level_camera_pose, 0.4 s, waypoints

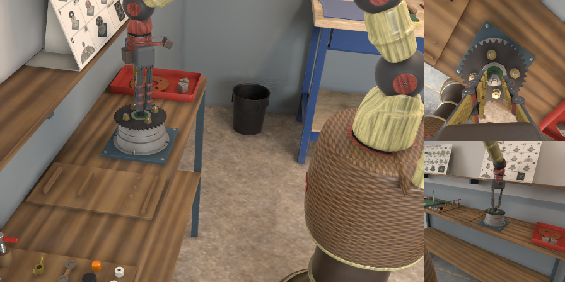R -166 655 1211, -1 100 0, -49 0 87, 27. Base. Camera 800, 3 54 84, 100 -6 0
R459664553499600500451500587027 B500500500

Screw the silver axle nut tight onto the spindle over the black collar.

R458664553499600500401499515027
